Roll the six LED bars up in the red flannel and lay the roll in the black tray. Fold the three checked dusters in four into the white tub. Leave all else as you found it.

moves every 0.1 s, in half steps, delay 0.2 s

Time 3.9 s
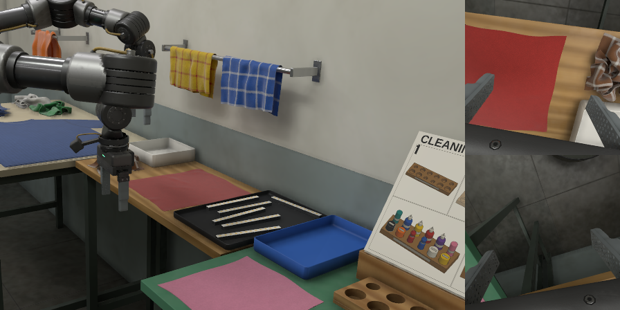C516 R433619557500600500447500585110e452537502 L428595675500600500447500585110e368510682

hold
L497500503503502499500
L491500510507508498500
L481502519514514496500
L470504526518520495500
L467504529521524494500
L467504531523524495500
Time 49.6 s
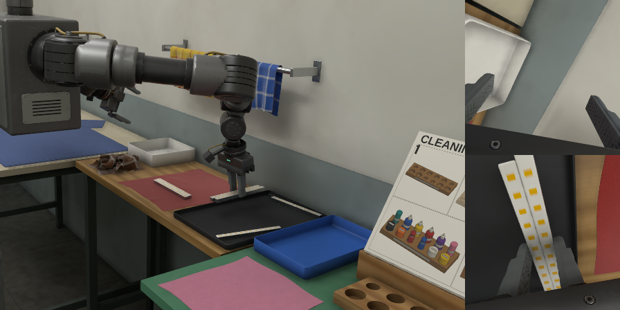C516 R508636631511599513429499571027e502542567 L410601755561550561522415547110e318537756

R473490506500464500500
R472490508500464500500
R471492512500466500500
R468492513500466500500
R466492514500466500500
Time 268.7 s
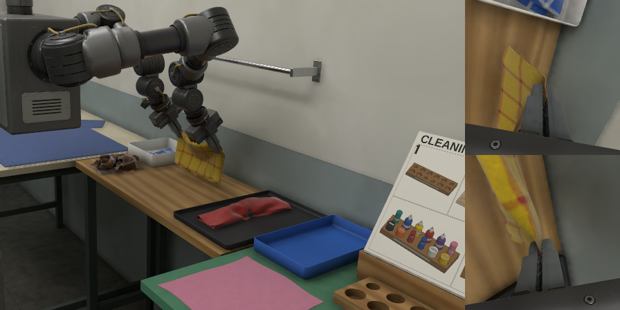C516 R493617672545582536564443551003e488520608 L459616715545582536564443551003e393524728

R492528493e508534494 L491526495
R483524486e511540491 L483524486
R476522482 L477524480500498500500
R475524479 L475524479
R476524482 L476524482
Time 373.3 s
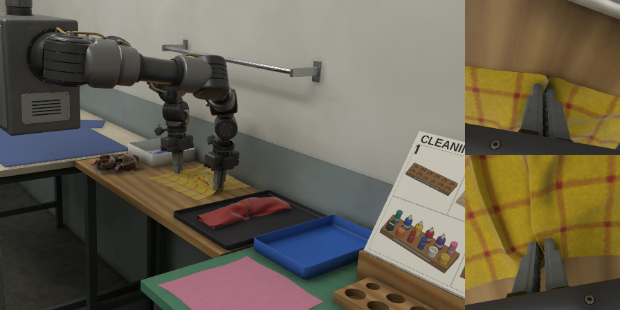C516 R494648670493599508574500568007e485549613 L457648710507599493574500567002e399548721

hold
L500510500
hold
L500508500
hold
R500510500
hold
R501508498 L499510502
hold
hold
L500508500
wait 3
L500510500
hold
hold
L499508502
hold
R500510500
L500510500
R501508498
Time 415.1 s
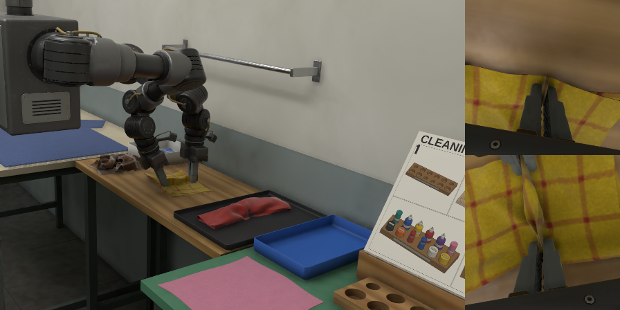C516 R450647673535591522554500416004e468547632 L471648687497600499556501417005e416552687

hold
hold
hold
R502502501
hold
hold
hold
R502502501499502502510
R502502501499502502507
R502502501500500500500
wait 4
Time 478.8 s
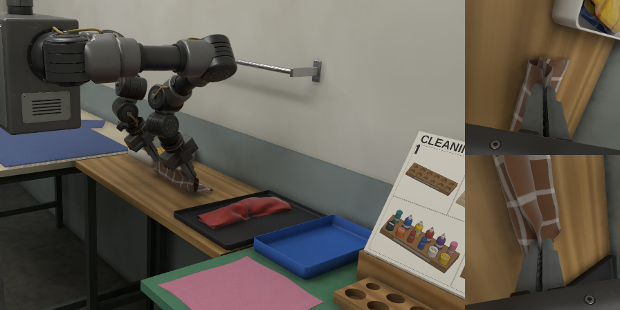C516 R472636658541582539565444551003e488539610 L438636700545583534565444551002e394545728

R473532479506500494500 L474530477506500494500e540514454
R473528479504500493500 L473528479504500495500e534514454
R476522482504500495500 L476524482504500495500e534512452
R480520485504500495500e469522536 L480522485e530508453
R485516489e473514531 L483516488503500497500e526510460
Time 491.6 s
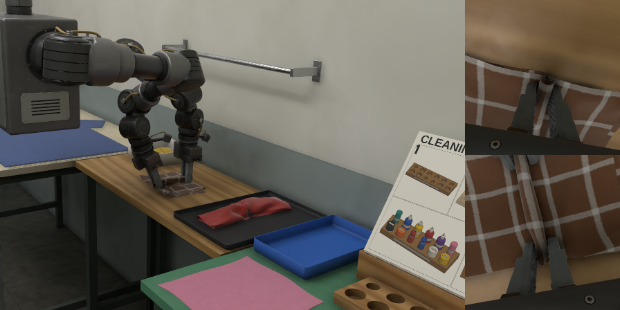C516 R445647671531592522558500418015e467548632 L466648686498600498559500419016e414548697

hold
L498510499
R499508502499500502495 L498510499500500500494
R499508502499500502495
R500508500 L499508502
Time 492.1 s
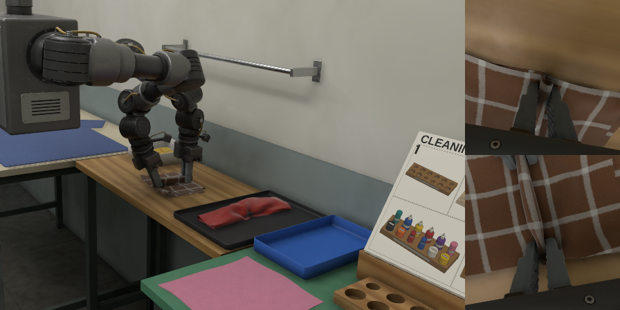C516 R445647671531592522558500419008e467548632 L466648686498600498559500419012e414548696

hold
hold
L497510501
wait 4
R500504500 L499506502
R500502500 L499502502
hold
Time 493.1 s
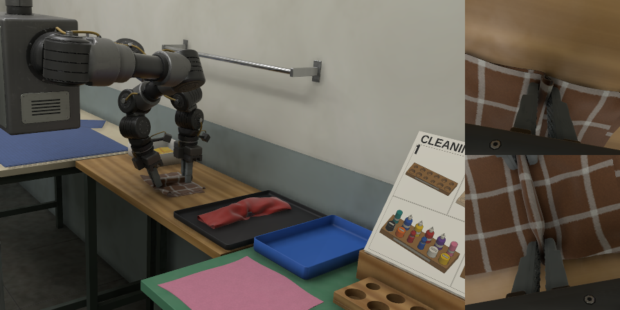C516 R445647671531593522558500419008e467548632 L466648686498600498559500419012e414548697

R500500500
L498502499
R500500500500500500490
hold
hold
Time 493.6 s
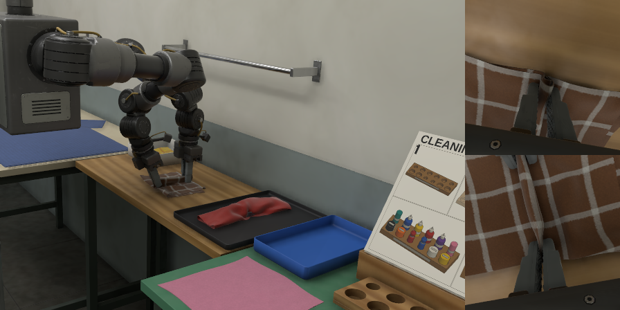C516 R444647671530593522558500419004e467548632 L466648686497600498559500419012e414548697

hold
hold
R500500500500500500510 L500502500500500500510
R500500500500500500508
hold
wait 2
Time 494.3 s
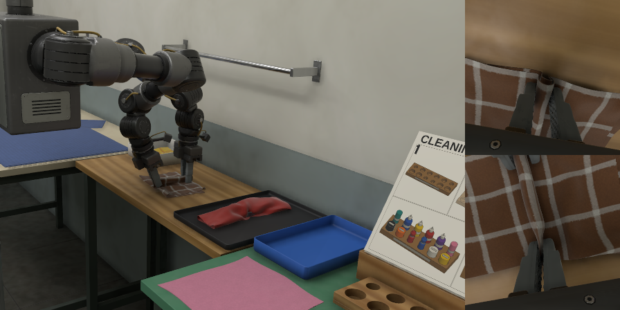C516 R445647671530593522558500419012e467548632 L466648686498600498559500419022e414548697

hold
R500502500500500500494 L500502500500500500490
R500502500500500500494 L500502500500500500490
L500502500500500500490
R500500500 L500502500500500500492
L500502500499500502493
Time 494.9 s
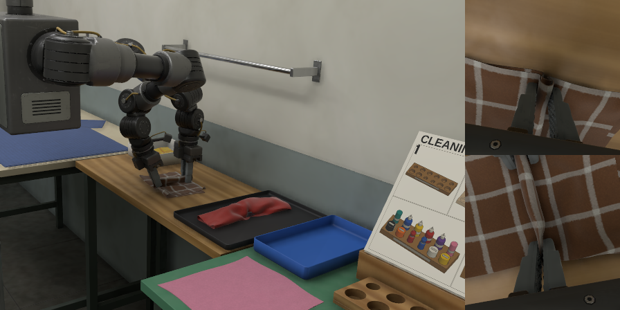C516 R445647671530593522558500419005e467548632 L466648686498600498559500419014e414548697

L500502500499500502494
L500502500500500500494
L500502500498500499494
hold
hold
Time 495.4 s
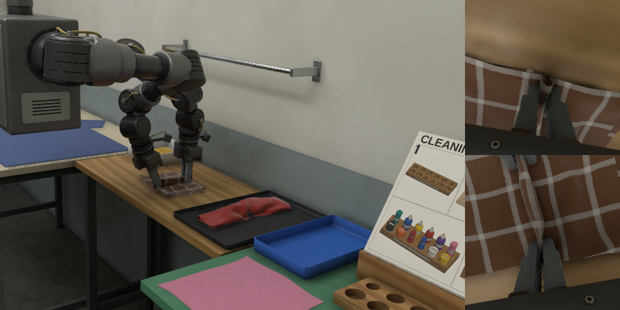C516 R445647671530593522558500419005e467548632 L466648686497600498559500419011e414548697

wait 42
L500498500
L500494500
L500494500
hold
hold
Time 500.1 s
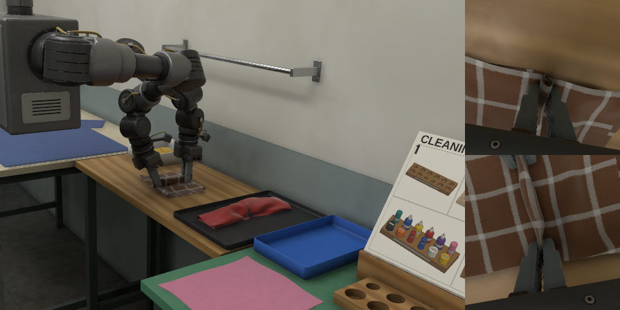C516 R445647671530593522558500419005e467548632 L466647686497600497559500419011e414548697

hold
L500500500500500500531
hold
hold
hold
hold
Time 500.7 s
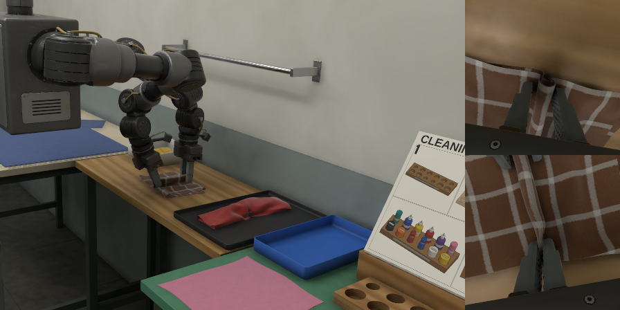C516 R445647671530593522558500419005e467548632 L466647686497600497559500419039e414548697

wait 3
L501500498
L503500497503502499500
hold
L501500496
hold
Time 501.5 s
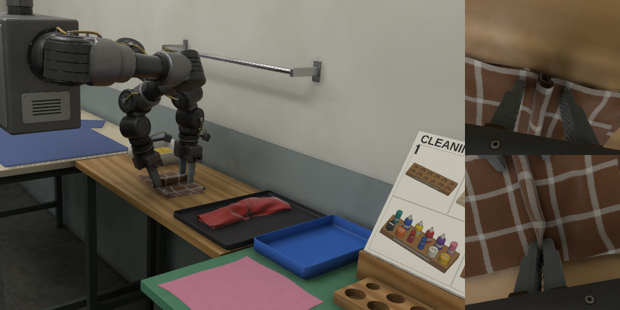C516 R445647671530593522558500419005e467548632 L466647686497600498558500419042e414548697

hold
hold
L500502500
L500504500
L500508500
L500508500
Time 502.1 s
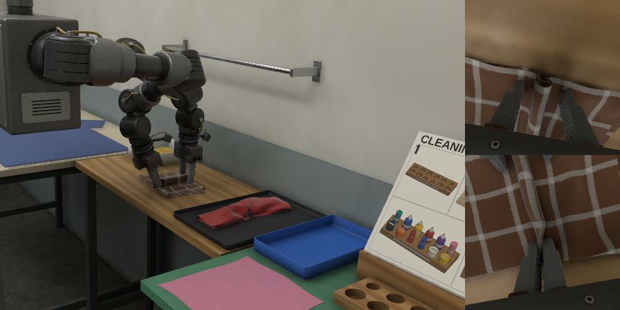C516 R445647671530593522558500419005e467548632 L466648686498600499558500419042e414548696

L500508500
L500510500
L499508502499500502490
hold
hold
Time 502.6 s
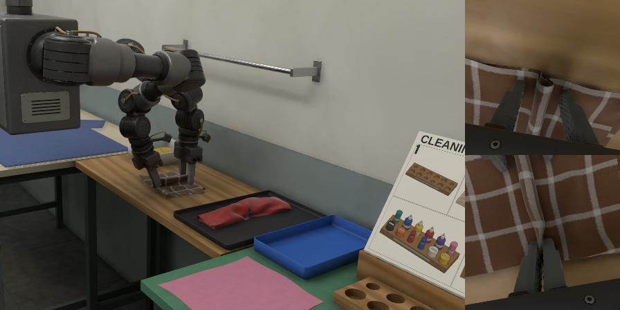C516 R444647671531593522558500419005e467548632 L466648686498600499558500419042e414548696

hold
L498506499500500500497
hold
L498506499500500500491
hold
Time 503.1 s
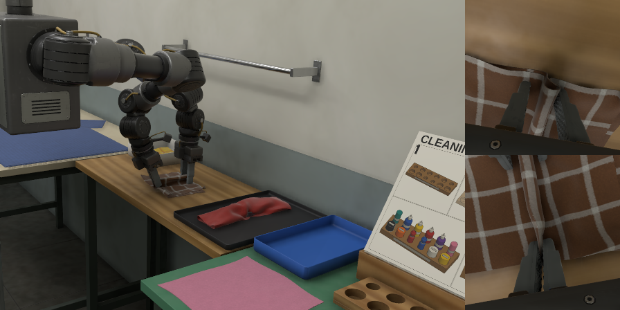C516 R444647671530593522558500419005e467548632 L466648686498600499558500419030e414548696

L497508501
hold
L497506501499500502490
hold
L500508500
hold
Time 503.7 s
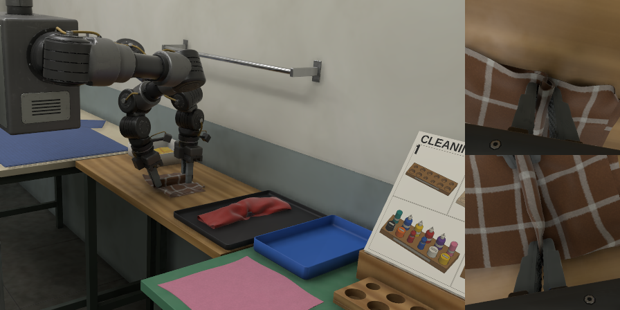C516 R444647671530593522558500419005e467548632 L466648686498600499558500419013e414548696

L498508499500500500494
L498506499498500499494
L500506500498500499495
L500508500499500502495
hold
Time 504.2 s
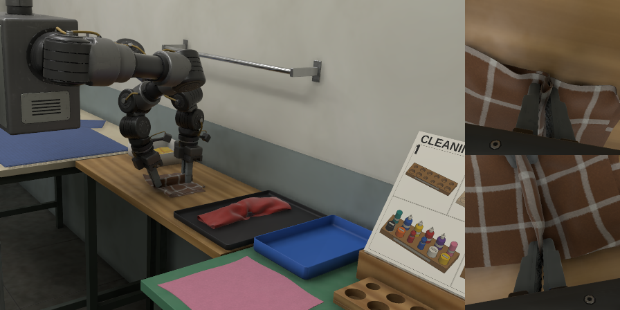C516 R444647671530593522558500419005e467548632 L466648686498600499558500419004e414548696

hold
hold
L500508500498500499490
hold
hold
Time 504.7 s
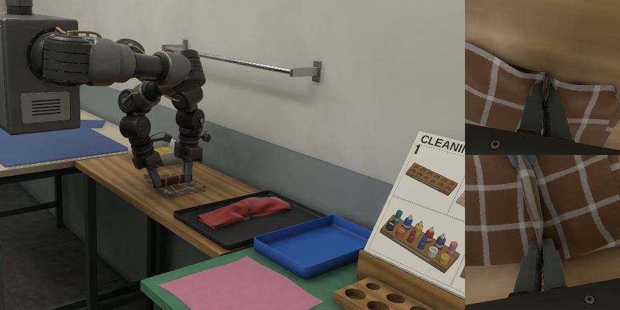C516 R444647671531593522558500419005e467548632 L466648686497600499558501419004e414548696

R500492500 L500500500
R502484501 L498490499499500502500
R502470501497500501500 L500474500497500503500
R500458500497500503500 L500458500
R498450499 L499448497497500503500
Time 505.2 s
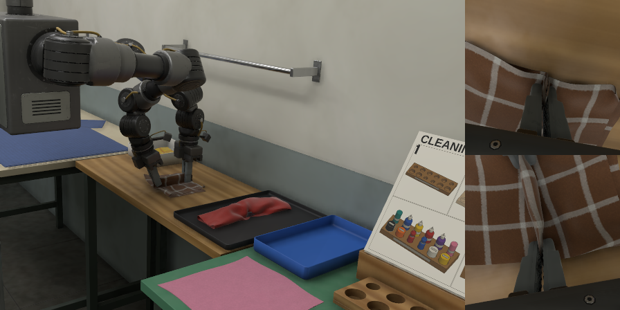C516 R445645671530593522558500419005e468546632 L466647686497600498558500419004e414547697

R499446497499500504500 L497446497499498504500
R499442496497496503500 L499442497497494503500
R504438493497490503500e506420494 L499440497497490503500
R507432484497484501500e511410485 L499432496497484501500
R510426476499480502500 L497430491499480502500
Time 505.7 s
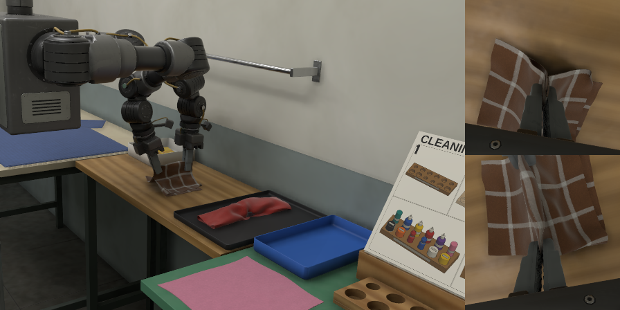C516 R445633670527594520559500420005e470534630 L466634685495600496560500420004e414538699

R512428470499476502500 L497432491499476502500
R515438473497474501500 L499442491497474501500
R515452480496472499500 L496456492497472501500
R513460487496468499500 L492462498496468499500e486476525
R510466489497466497500 L487468500497466497500e481472532
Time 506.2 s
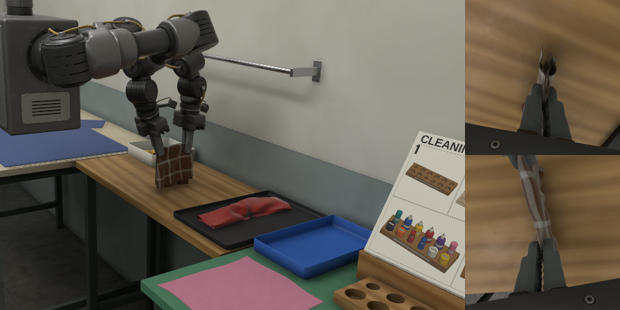C516 R447616664523594524573500432005e477518622 L466619684495600493574499432004e412529703

R510468489497464497500 L487468502497464495500e474470542
R508472488497466495500 L483474501497464497500
R509474490497466497500 L482476503495466496500
R511476493497466497500 L480478508495466496500
R510480495497466497500 L478482510497466497500e469490543
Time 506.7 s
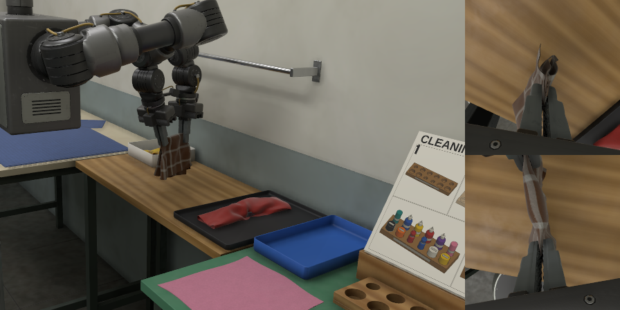C516 R450608662518594527589496455005e482512613 L462612684500600491590496456004e407524712

R509484497497464495500 L475486511497464497500e471486537
R507488498497466497500 L475488511497466497500e469486538
R506492500497472497500 L478492510497472497500
R504496501499482497500 L485498508498482499500
R501500503 L492500506498490499500
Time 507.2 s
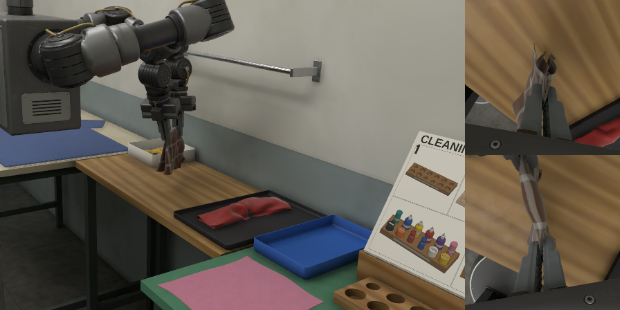C516 R452604661513595529598492482005e485510607 L457608686506599489598492483004e399522721

R502500501500496500500
hold
hold
R498500499
hold
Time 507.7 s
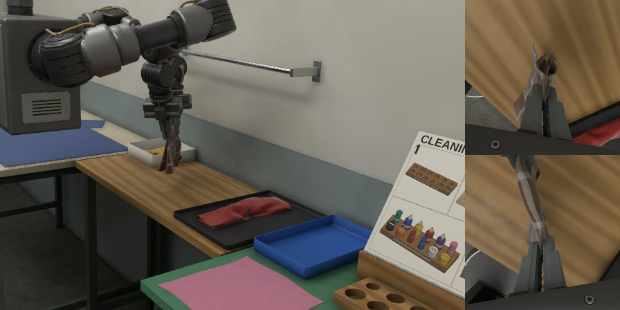C516 R453604661512595530599491489005e486510606 L456608687508599488599491489004e398522723

hold
hold
hold
hold
hold
hold
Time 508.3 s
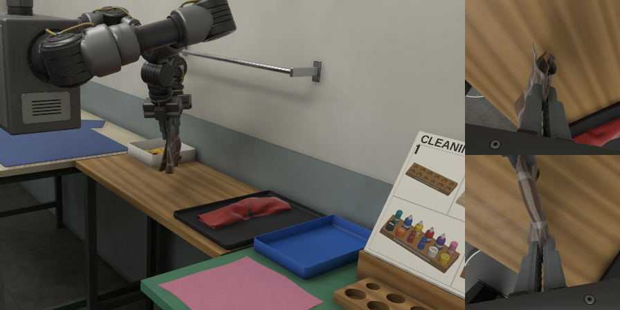C516 R453604661512595530599491489005e486510606 L456608687507599488599491489004e398522723

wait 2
B500500502
B500500511
B500500528
L497500503 B500500546
R496500505 B500500559
B500500565
